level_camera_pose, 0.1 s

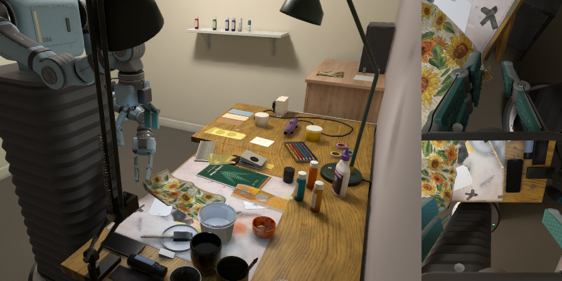R -194 348 786, 0 100 0, -45 0 -89, 120. L -250 619 1028, 2 72 -70, -100 -2 -5, 26. Camera 670, 0 42 91, 100 -1 0
R451587446500600500455500411120 L438655507502572430400498495026

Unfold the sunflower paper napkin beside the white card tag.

R451587447500600500455500411120 L438649511502572431400497494026
